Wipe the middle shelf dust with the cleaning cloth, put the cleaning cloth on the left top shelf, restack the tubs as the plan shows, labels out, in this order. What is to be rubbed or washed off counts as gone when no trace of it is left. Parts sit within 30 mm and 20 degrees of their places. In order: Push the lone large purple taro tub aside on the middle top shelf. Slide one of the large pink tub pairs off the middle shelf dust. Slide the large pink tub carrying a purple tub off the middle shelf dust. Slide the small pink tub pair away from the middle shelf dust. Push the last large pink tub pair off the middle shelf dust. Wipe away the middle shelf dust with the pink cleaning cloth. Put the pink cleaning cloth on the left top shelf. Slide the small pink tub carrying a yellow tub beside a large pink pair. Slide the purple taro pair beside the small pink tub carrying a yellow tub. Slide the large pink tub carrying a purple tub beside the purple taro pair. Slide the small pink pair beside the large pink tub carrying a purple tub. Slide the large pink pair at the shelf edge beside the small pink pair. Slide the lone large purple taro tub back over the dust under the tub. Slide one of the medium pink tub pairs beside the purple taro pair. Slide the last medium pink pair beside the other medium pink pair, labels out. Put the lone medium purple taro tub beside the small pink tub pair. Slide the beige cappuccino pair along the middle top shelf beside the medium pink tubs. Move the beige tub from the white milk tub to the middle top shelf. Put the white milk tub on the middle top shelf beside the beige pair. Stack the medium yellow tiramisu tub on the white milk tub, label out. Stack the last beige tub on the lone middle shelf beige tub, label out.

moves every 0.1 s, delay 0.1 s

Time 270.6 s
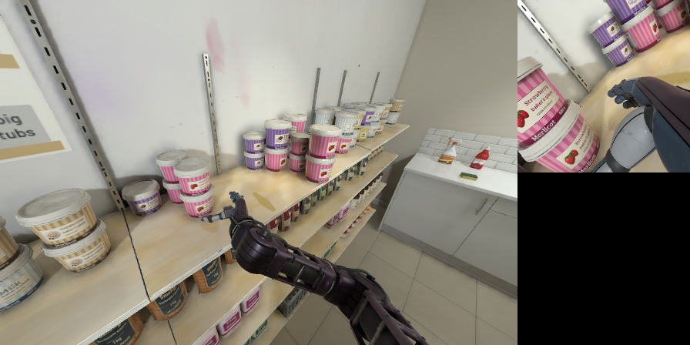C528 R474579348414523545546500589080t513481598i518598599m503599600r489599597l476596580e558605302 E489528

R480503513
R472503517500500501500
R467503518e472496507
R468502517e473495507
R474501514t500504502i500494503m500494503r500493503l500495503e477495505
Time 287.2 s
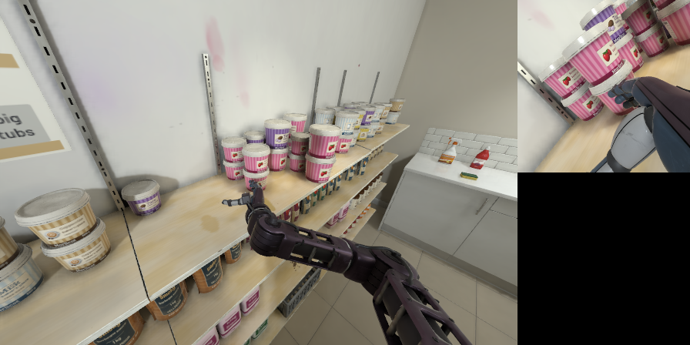C528 R484576360421518558558495581080t513481598i518598599m503599600r490599597l476596580e567592307 E489528

R439500489500493501500e445517501
R439499489500494501500e445512499
R439500488499495500500e445507498
R439501488499495500500e448500498
R443502488498497501500e452496497
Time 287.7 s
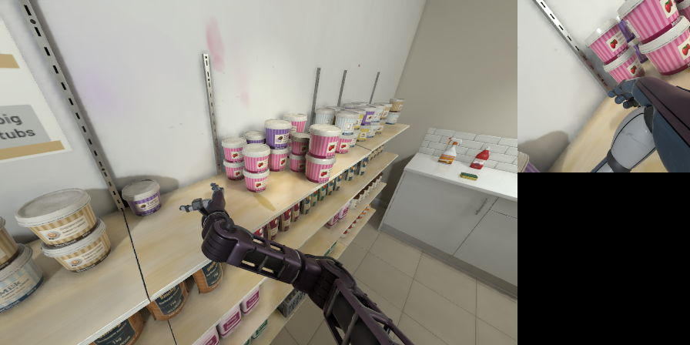C528 R455576355414517549549496587080t513481598i518598599m503599600r490599597l476596580e540601306 E489528

R449504487498498501500e456495495
R459504489498500501500e466491497
R471504491498500500500e477488501
R485502495e489490502
R495501497499500500500e496496501
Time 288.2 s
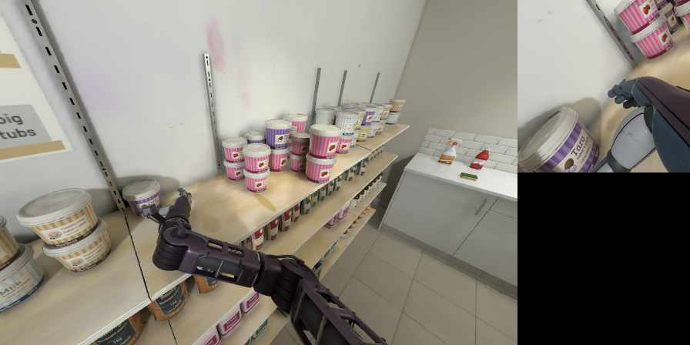C528 R433578350413518546547499588080t513481598i518598599m503599600r490599597l476596580e521598305 E489528

Re500499500
hold
hold
hold
hold
Re504487508
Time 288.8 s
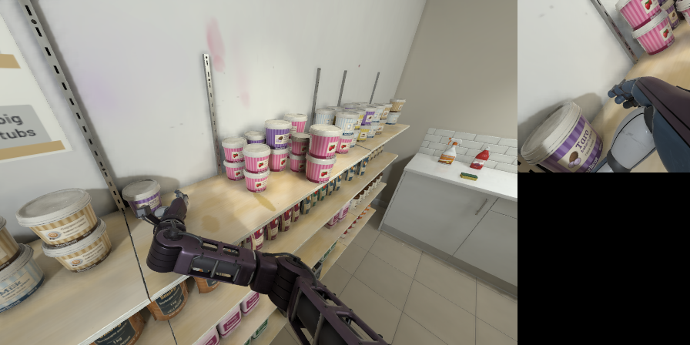C528 R431579349413518546547500588080t513481598i518598599m503599600r490599597l476596580e520597305 E489528

Re508475515
Re509465519
Re508463517
Re506460515
Re504468510
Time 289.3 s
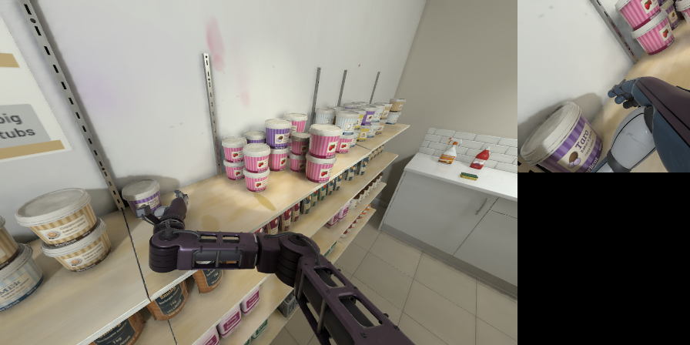C528 R431578349413518546547500588080t513481598i518598599m503599600r490599597l476596580e523585311 E489528

hold
hold
hold
R493498503498500499500e493504497
R486498508497500498500e486505495
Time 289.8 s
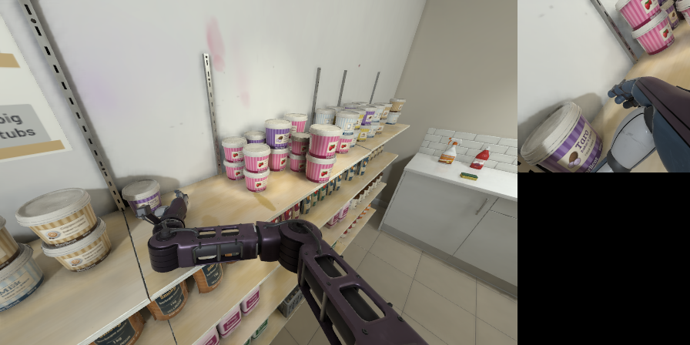C528 R431578349413518546547500588080t513481598i518598599m503599600r490599597l476596580e524577314 E489528

R476501514
R470505517501500500500
R468506517502500501500
R471506515503500502500t499503502i500495503m500495503r500497503l500496503
R478503512
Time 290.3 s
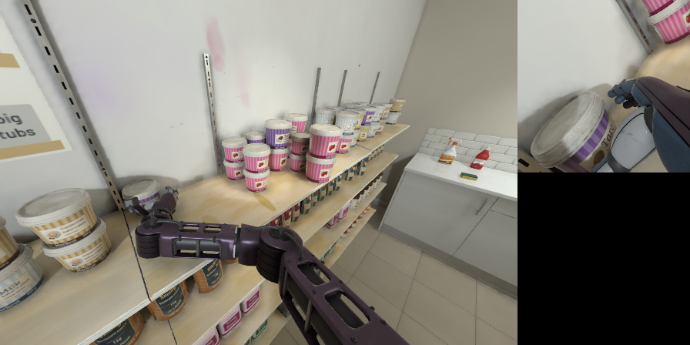C528 R419580357413519545546501589080t513481598i518598599m503599600r490599597l476596580e513578310 E489528

R484501508t500503502i500494503m500495503r500496503l500496503
R492499503t500502502i500494503m500495503r500494503l500496503
Rt500502501m500495502r500494503l500496503
Rt500503501i500496502m500495502r500494502l500495503
Rt500506503i500497502m500495501r500495501l500495503
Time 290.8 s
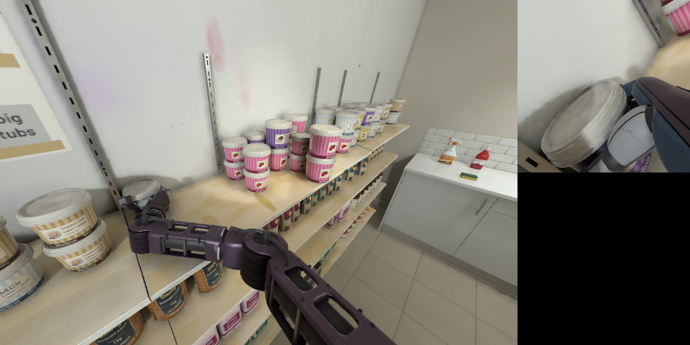C528 R413580360413518546547500588080t512485601i518590604m503590605r490591602l476589585e505578306 E489528

Rt500504502i500501499r500495500
Rt500504502m500495500r500495500l500499501
Rt501500500m500495500r500495500
Rm500495500r500495500
Rm500495500r500495500l500497502
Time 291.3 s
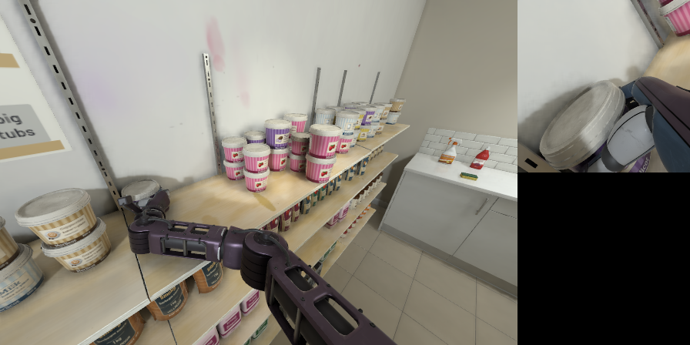C528 R413580360413518546547500588080t512487602i518590604m503583605r490583602l476586587e505578306 E489528

Rt500501500m500495500r500495500
Rt500509503i500499501m500500499r500499500l500496502
Rt500522504i500492502m500497500r500499500
Rt501536504i499486504m500494500
Rt502543501i499481504m500488500r500493501
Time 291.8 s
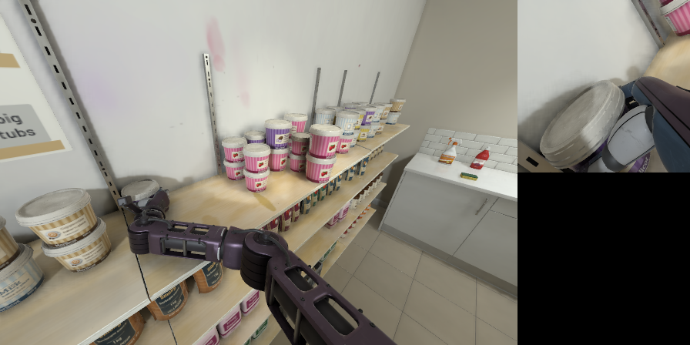C528 R413580360413518546546500589080t512491603i518588605m503583605r490582602l477581589e505578306 E489528

R500500500t502539500i499481504m500486500r500491501
Ri500479504m500485500
hold
R501496499
R504490499
R513484498500501500500e513491509
R528482497501502500500e526493514
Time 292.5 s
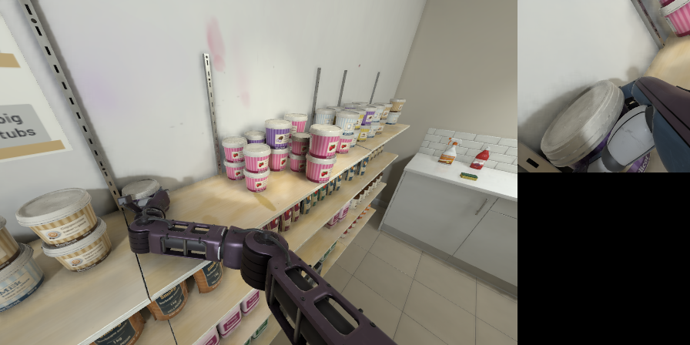C528 R414580360413518546547500589079t512493604i517587605m502582605r489582602l477581589e506578306 E489528

R543483495501503500500
R555488495500503501500e547515513
R560492496500503501500e550528507
R563495498e551536501
R562496499501502500500e552529498
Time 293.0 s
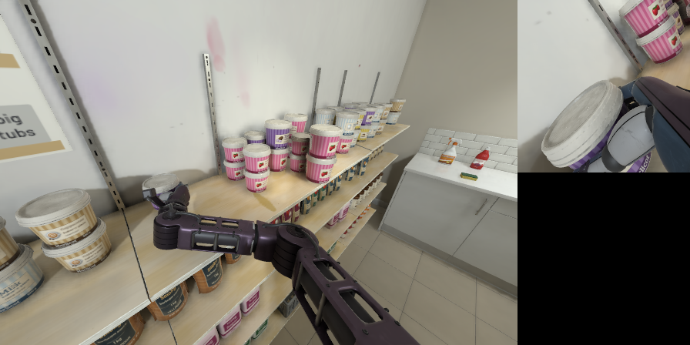C528 R434574359415518550550500586079t512493604i517587605m502582605r489582602l477581589e524581313 E489528

R562498499e552529493
R562498498e550529488
R562499498t501537500i500482503
R562498499501501500500
R562498499500502500500e557501488
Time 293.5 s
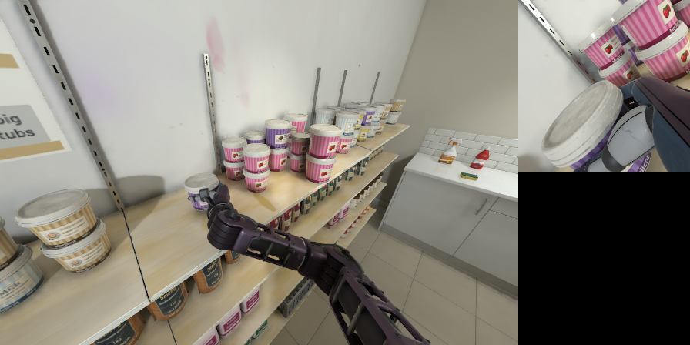C528 R464574360416518551552500586078t512493604i517587605m502582605r489582602l477581589e548595309 E489528

R561497499e558496485
R561497500501501501500e558492481
R561497501501501501500e559490476
R561498503e556487473
R559498508500502500500e551483472
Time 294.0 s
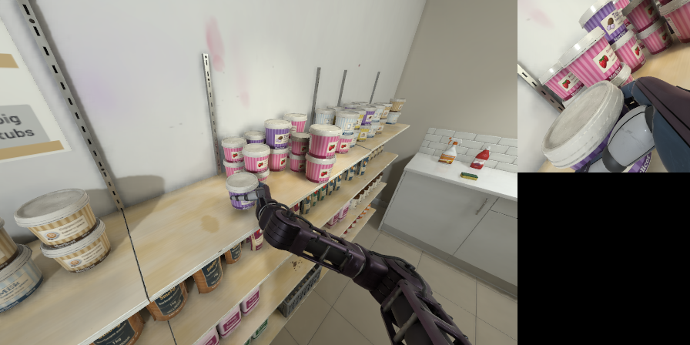C528 R494574361417517553554500584078t511493604i517586605m502582605r489582602l477581589e576593301 E489528

R557498515e546481472
R553498523t504537500i500484503r501491501e535481477
R549499532500502499500e524483484
R541498541e511487495
R531499548501502500500e498489507
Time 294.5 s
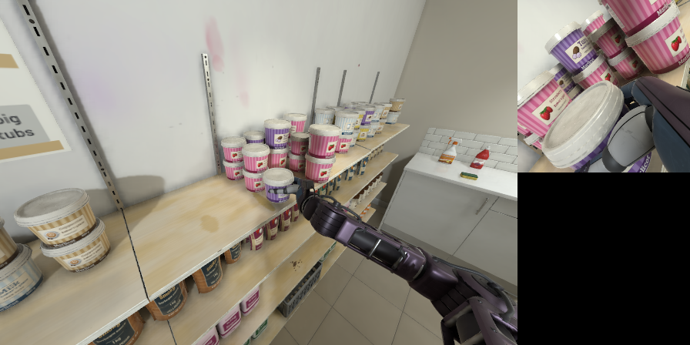C528 R520574371418517555555500583078t512493604i517586605m502582605r489582602l477581589e595585290 E489528

R519500553501502500500e486494517
R507500556500502500500
R495501552
R486502546
R483502536
